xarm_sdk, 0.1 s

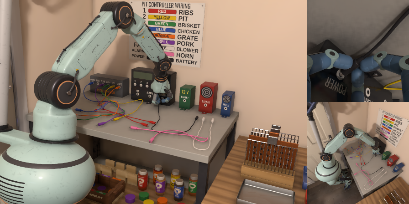R 598 -113 24, 38 17 -91, -40 91 1, 9, tips 0 -17 133, 10 6 131, -8 4 132. Base. Camera -882 -749 529, 87 39 -30, 42 -91 4
arm.set_servo_cartesian([597.6, -112.7, 24.1, 179.6, 24.4, -156.3])
arm.set_gripper_position(53)
arm.move_thumb(0.0, -16.6, 132.8)
arm.move_index(9.9, 6.1, 130.7)
arm.move_middle(-7.9, 4.4, 132.2)
base.move(0.0, 0.0, 0.0)

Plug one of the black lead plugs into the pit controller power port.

arm.set_servo_cartesian([600.5, -104.0, 34.3, 180.1, 26.6, -156.1])
arm.set_gripper_position(0)
arm.move_thumb(0.0, -3.0, 123.3)
arm.move_index(4.1, -3.8, 124.3)
arm.move_middle(-3.8, -5.1, 125.1)
base.move(-0.1, 0.0, 0.0)
